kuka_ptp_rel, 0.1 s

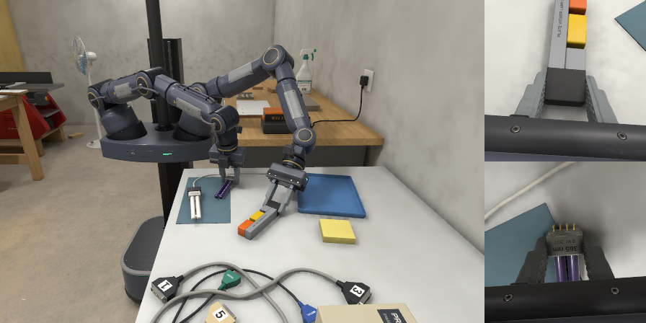R joints -54 92 -7 28 7 81 69, 385 325 18, -20 6 -98, 28 96 0, 36. L joints 58 46 23 79 27 39 74, 552 458 19, 61 -42 -67, -57 -82 0, 40. Torso joints 475. Camera 1281 384 479, -91 -2 -40, -2 100 1

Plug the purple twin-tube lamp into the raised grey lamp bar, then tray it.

R: PTP_REL {A1 0.01, A2 0.09, A3 0.00, A4 -0.21, A5 0.00, A6 0.15, A7 0.00}
R: GRIP(26.7)
L: GRIP(0.0)
